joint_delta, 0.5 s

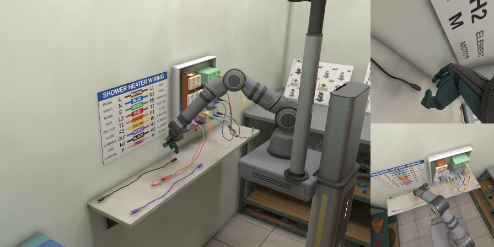R joints -21 52 12 87 107 -52 -82, 546 145 59, -6 -30 -95, 92 -37 6, 12, tips 14 22 91, 14 57 91, 5 37 62. Torso joints 590. Base. Camera -510 1363 835, 59 -72 -37, -77 -63 1

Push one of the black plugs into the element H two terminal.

R482523492488432497331499t500500500i500500500m500500500 B500500500
